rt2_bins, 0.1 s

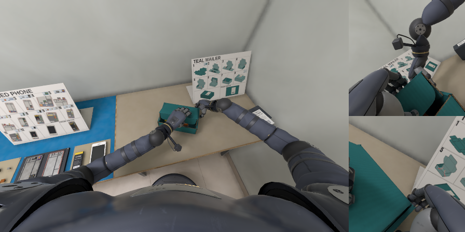R 556 -150 877, -5 20 -98, 97 25 0, 52, tips 15 13 124, 21 80 125, 4 80 125, -12 81 122, -27 82 109. L 467 -57 942, 52 -41 -75, -57 48 -66, 44, tips 16 -20 125, 21 -82 126, 4 -78 125, -12 -76 122, -27 -77 109. Base. Head 1 57. Camera 119 1 1508, 54 1 -84, 2 -100 0

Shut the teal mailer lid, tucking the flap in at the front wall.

0 128 128 128 128 128 128 118 128 128 128 128 128 128 128 128 128 128 128 128 128 128 128 126 128 126 129 134 129 181 128 128 128 128 128 128 128 129 128 128 128 128 128 128 128 128 128 128 128 128
